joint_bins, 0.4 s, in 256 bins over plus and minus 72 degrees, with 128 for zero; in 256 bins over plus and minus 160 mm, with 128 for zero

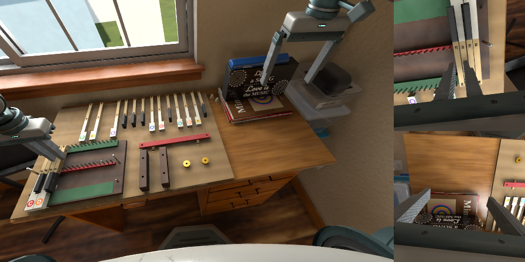R joints 109 55 -88 112 -73 102 -121, 527 -309 281, 0 0 -100, 0 100 0, 128. L joints 103 80 -112 123 -94 81 -131, 443 454 72, 0 1 -100, -10 99 1, 19. Torso joints 649. Base. Camera 129 -5 576, 61 -5 -79, -8 -100 0

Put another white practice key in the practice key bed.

128 128 128 128 128 128 128 255 129 120 132 120 133 131 127 37 128 128 128 128
